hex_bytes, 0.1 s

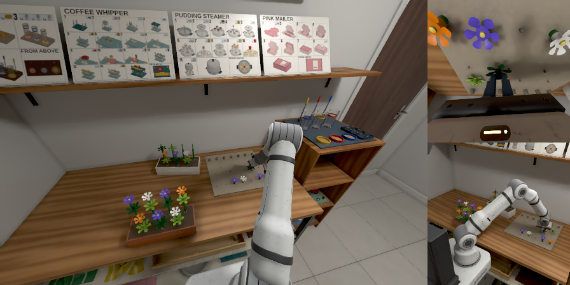R 265 704 739, -19 87 46, -92 1 -39, 12. Base. Camera 765, 0 56 83, 100 0 0

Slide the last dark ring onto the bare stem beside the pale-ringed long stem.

73A8D179D7F17FF7E8FFF800800800
